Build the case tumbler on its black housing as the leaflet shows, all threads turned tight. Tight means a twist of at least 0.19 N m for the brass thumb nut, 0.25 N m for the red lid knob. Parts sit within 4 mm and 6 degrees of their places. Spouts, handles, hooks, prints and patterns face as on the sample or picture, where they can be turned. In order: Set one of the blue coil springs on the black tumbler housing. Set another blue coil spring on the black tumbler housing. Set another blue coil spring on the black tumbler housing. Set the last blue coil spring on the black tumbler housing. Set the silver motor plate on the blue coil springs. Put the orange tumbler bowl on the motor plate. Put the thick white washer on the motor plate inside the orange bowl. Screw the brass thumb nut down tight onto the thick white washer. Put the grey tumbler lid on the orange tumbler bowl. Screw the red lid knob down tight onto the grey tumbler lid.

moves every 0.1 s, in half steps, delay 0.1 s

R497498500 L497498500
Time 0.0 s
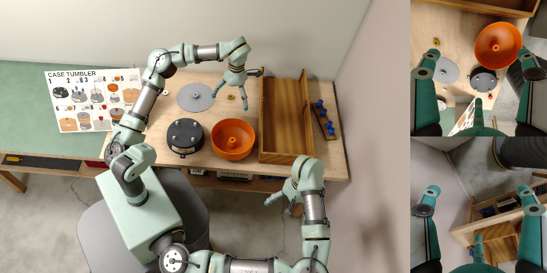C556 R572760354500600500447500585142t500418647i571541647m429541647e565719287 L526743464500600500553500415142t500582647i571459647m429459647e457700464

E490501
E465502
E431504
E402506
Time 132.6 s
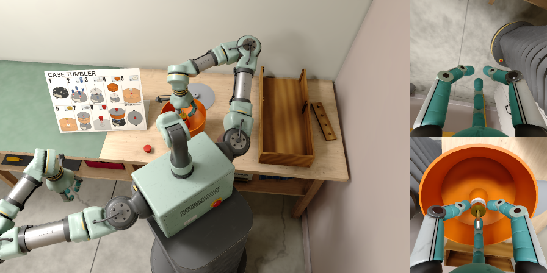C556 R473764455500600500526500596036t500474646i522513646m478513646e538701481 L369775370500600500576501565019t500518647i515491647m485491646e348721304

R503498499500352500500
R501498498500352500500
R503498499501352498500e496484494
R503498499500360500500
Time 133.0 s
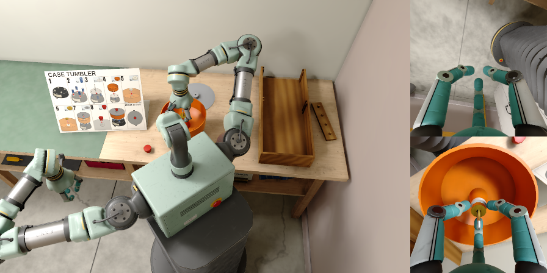C556 R473764455500600500442500581036t500474646i522513646m478513646e538699481 L369775370500600500576501565019t500518647i515491647m485491646e348721304

R503498499500402500500
R503498499500450500500
hold
hold
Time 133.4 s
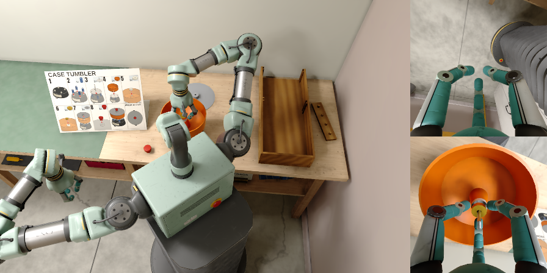C556 R473764455500600500404500530036t500474646i522513646m478513646e538697480 L369775370500600500576501565019t500518647i515491647m485491646e348721304

hold
Rt500503500i498499500m503498500
R501498498500502500500t500504500i497498500m504498500
R501498498500504500500
Rt500504500i497498500m504498500
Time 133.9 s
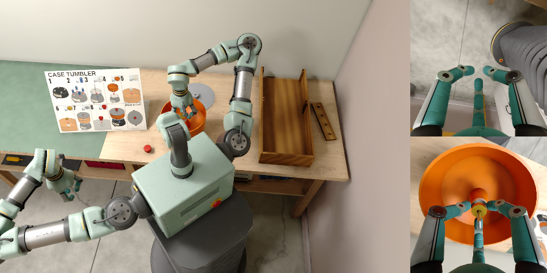C556 R473764455500600500404500529032t500476646i521512646m479512646e538697480 L369775370500600500576501565019t500518647i515491647m485491646e348721304

R503498499500508500500t500504500i497498500m504498500
R503498499500518500500i497498500m504498500
R503500499500552500500t500500499i499500500m501499500
R503504499500588500500t500508496i490495495m510493494
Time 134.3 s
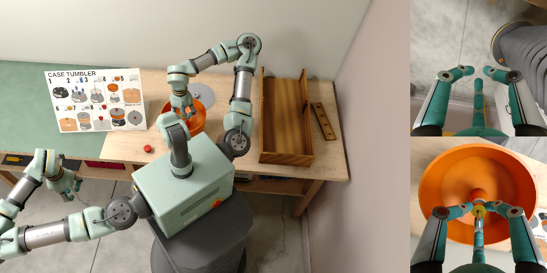C556 R473764455500600500406500534026t500479647i519511647m482511647e538697480 L369775370500600500576501565019t500518647i515491647m485491646e348721304

R503504499500614500500t500516493i480489489m520487488
R503502499500624500500t500521490i475486484m525484483
R503500499502626501500m524485484e498506504
R503500499502626501500t500519490
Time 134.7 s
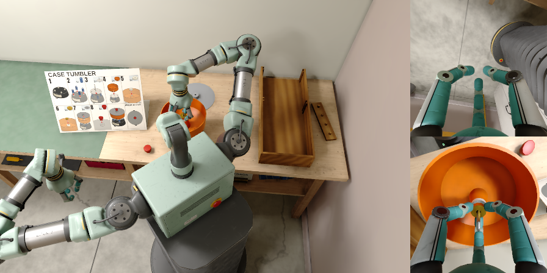C556 R473765455501600500441500580022t500481646i517510645m484510646e538699481 L369775370500600500576501565019t500518647i515491647m485491646e348721304

R503500499502626501500
R503500499499626502500
R503500499499626502500
R503500499499618502500
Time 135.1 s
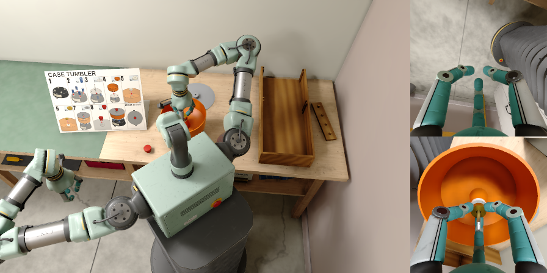C556 R473765455501600500512500599022t500481645i517510645m485510646e538701481 L369775370500600500576501565019t500518647i515491647m485491646e348721304

R503500499502582501500
R503500499502542501500m522484484
hold
R502500501500502500500
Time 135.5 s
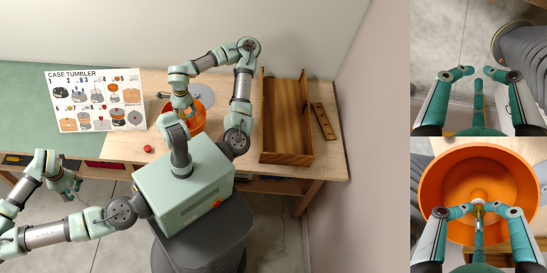C556 R473765455500600500562500578022t500481645i517510645m485510645e538703482 L369775370500600500576501565019t500518647i515491647m485491646e348721304

hold
hold
R500500500500542500500
R500500500500586500500m522483485
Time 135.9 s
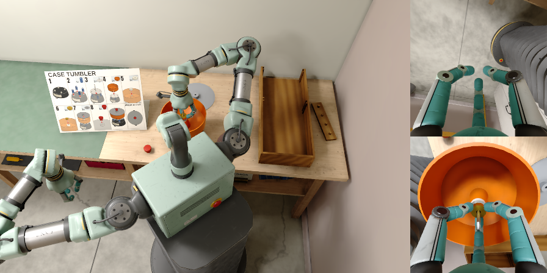C556 R473765455500600500564500577022t500481645i517510645m485510645e538703482 L369775370500600500576501565019t500518647i515491647m485491646e348721304

R502500501500620500500e497508503
R502500501502628501500
R502500501502630501500
R502500501502632501500
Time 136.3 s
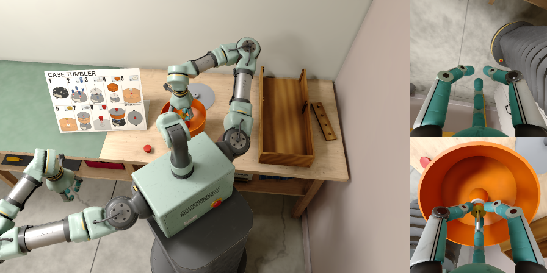C556 R473765454500600500598500520022t500481645i517509645m485510645e537704482 L369775370500600500576501565019t500518647i515491647m485491646e348721304

R502500501500632500500i476488486m520481485
R502500501500632500500
R504500502500632500500i474491485m518479485
R505500504500626500500
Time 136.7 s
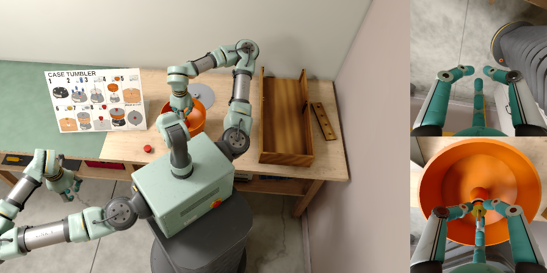C556 R473765454500600500584500446023t500480645i521505646m488512645e537707483 L369775370500600500576500565019t500518647i515491647m485491646e348721304

R507500505500590500500i470495484m514478486
Ri468497484m512477487
Ri466499484m510474487
Rt501520490i467501484m510472486
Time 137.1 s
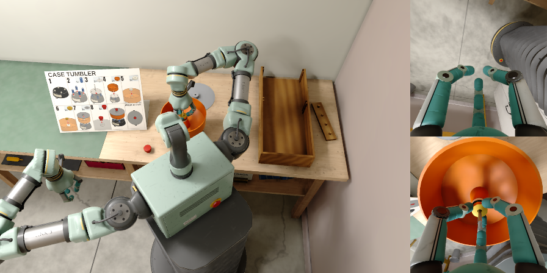C556 R472765454500600500550500413023t500481645i521502645m490514644e536710484 L369775370500600500576501565019t500518647i515491647m485491646e348721304

R506500501
Rt501515493i476499489m511478489
Rt500505498i492499498m504494498
R506500501500500500500t500499500i501500500m500501500
Rt500498500i502501500m498501500
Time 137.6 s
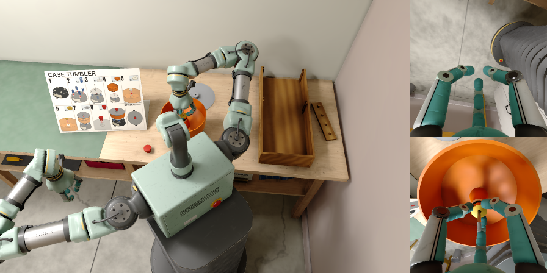C556 R473765455500600500549500413023t500481645i521502645m489515645e536710484 L369775370500600500576501565019t500518647i515491647m485491646e348721304

R506498501500498500500t500497500i503503500m497500500
R504486500500500500500t500496500i504503500m496500500
R503470499500502500500t500489500i507509501m487503500
R501446498t500491501i505510502m485503501
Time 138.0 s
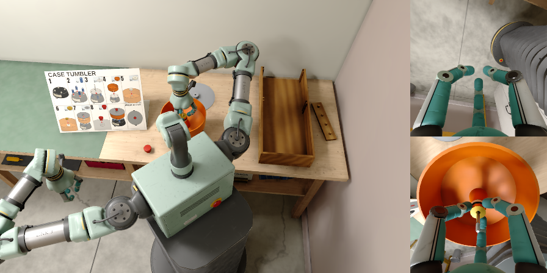C556 R473765455500600500549500413030t500477646i523503645m486517645e537709484 L369775370500600500576501565019t500518647i515491647m485491646e348721304

R498428504500502500500i503510501m488500501
R492418529i501506501m494498501
R481424559t500499500
R473456597i500502500
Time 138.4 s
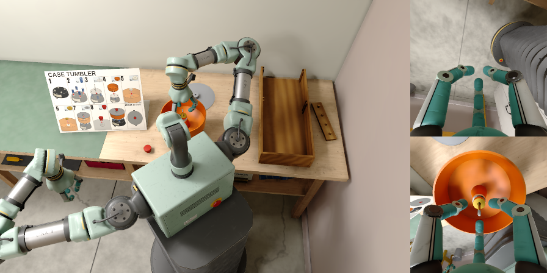C556 R472754456500600500548500412048t500468647i528514646m472518646e537703482 L369775370500600500576501565019t500518647i515491647m485491646e348721304

R471492622
R479530639
R491550640
R512562636
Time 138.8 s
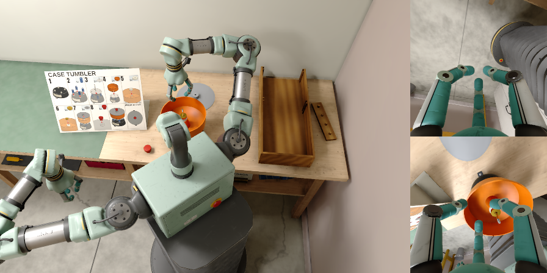C556 R467750475500600499548499412049t500468646i528516646m472517646e537701482 L369775370500600500576501565019t500518647i515491647m485491646e348721304

R530568631
R549574624
R561580616
R566590603
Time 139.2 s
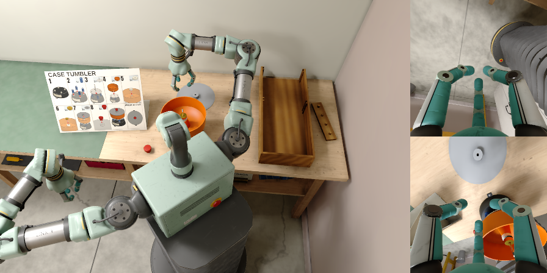C556 R471762499500600499548499412049t500468646i528516646m472517646e539708483 L369775370500600500576501565019t500518647i515491647m485491646e348721304

R566598590
R556604566
R541602546
R523588523
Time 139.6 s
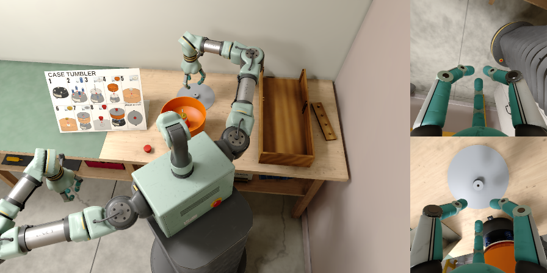C556 R482779515500600499548499412049t500468646i528516646m472517646e545717484 L369774371500600500576501565019t500518647i515491647m485491646e348721304

R509572508
R504550500e491522505
R501534498
R501520498500500500500
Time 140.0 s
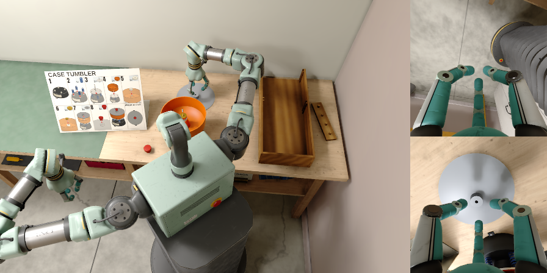C556 R484793519500600500548500412049t500468646i528516646m472517646e545725484 L369775371500600499576501565019t500518647i515491647m485491646e348721304

hold
hold
R501498498
hold
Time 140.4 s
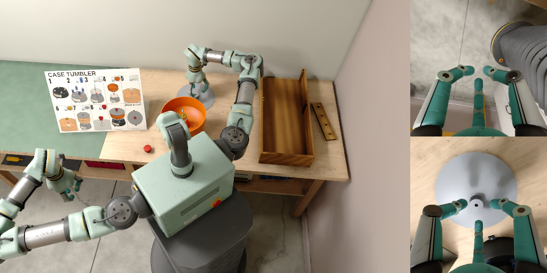C556 R484796519500600500548500412049t500468646i528516646m472517646e545725485 L369775370500600499576501565019t500518647i515491647m485491646e348721304

hold
hold
hold
R499496497
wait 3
R497504497t500503500i498499500m502498500
R493510497502500501500t500505499i494496498m506496498
R493528497t500502500i498499500m502498500
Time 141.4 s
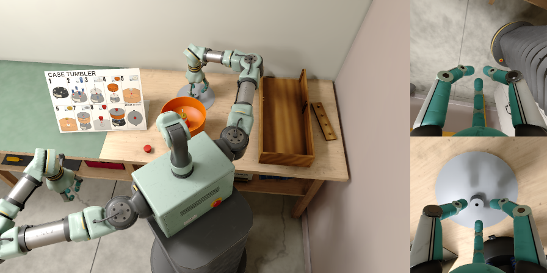C556 R484796519500600500548500412048t500468646i528516646m472516646e545725485 L369775370500600499576501565019t500518647i515491647m485491646e348721304

R495538498t500506498i492495497m508495497
R499540497t500499501i502501501m499501501
R501530498
R503516499
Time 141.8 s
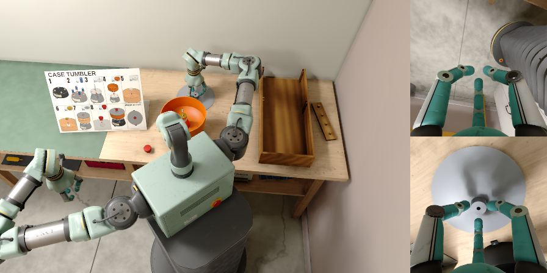C556 R483802518500600500548500412036t500473645i522513645m478513645e544729485 L369775371500600499576501565019t500518647i515491647m485491646e348721304

R503508499i502501501
hold
hold
hold
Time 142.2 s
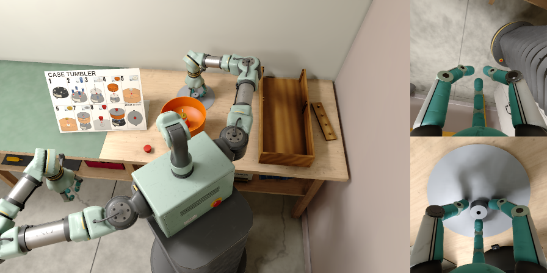C556 R483805519500600500548500412043t500470647i526515647m475515646e543730485 L369775370500600499576501565019t500518647i515491647m485491646e348721304

Rt500505500i496498500m503498500
R501498498500498500500m504498500
R501496498500496500500t500506500i495497500m504498500
Rt500506500i495497500m504498500
R501496498500496500500t500506500i495497500m504498500
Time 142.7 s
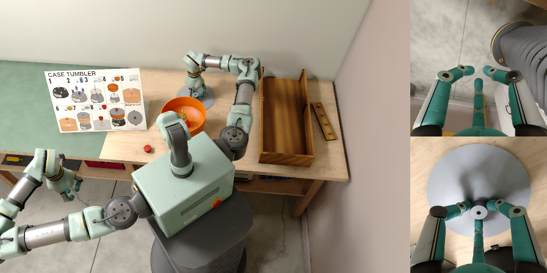C556 R483805519500600500549500413034t500476647i522513647m478513646e543730485 L369775371500600499576501565019t500518647i515491647m485491646e348721304

R501498498500496500500t500501500i495497500m504498501
Ri500499499m504497500
R501496498t500506498i494496497m504497498
R501486498500502500500t500513495i486492493m512493494
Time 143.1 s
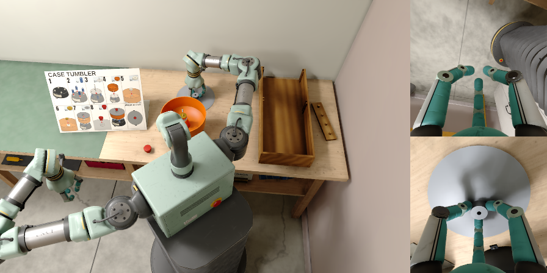C556 R483804518500600500551500414030t500477647i521512647m481511647e543730485 L369775370500600500576501565019t500518647i515491647m485491646e348721304

R503470499500506500500t500515493i484491492m513493492
R503446499t500513494m514492492
R503426499
R501404498500502500500t500512495i484490492m515491493
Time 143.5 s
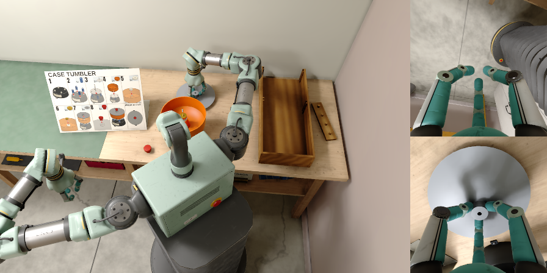C556 R483799519500600500549500413027t500480646i519512647m481511646e544728485 L369775371500600499576501565019t500518647i515491647m485491646e348721304

R499386497t500514494i482489491m517490491
R499370497t500516493i480487489m518489490
R502360496m519488489
R501354494
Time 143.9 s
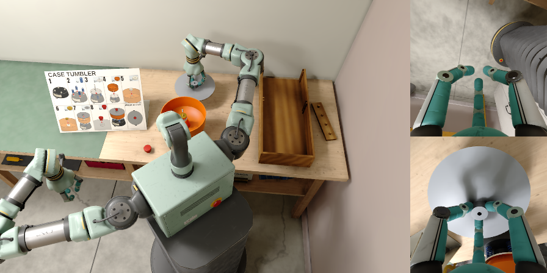C556 R483780519500600500548500412026t500480646i519511646m481511646e544719484 L369775371500600499576501565019t500518647i515491647m485491646e348721304

R500354485
R494366458
R491384426500500500500
R486412393
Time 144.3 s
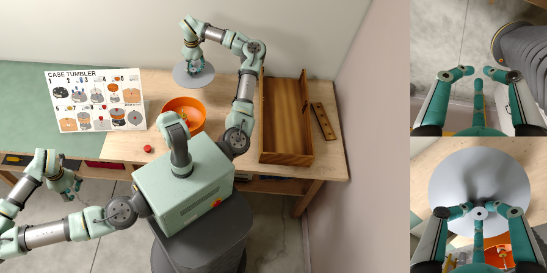C556 R482755515500600500548500412026t500480647i519511646m481511646e544706482 L369775371500600499576501565019t500518647i515491647m485491646e348721304

R484438373
R480462360
R479478358
R478488355
